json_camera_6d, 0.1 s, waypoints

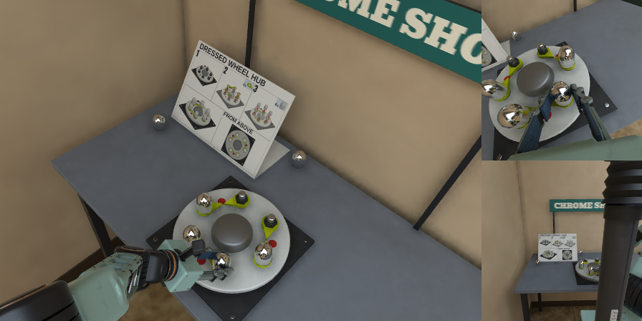R -54 254 930, 55 20 81, 57 62 -54, 45. Base. Camera 951, 6 -67 -74
{"arm": {"position": [-0.054, 0.254, 0.930], "rotation": [0.614, -0.755, -0.229, 0.568, 0.624, -0.537], "gripper": 0.045}, "base": [0.000, 0.000, 0.000]}

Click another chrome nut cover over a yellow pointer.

{"arm": {"position": [-0.054, 0.262, 0.938], "rotation": [0.613, -0.756, -0.228, 0.576, 0.626, -0.527], "gripper": 0.035}, "base": [-0.001, 0.000, 0.000]}
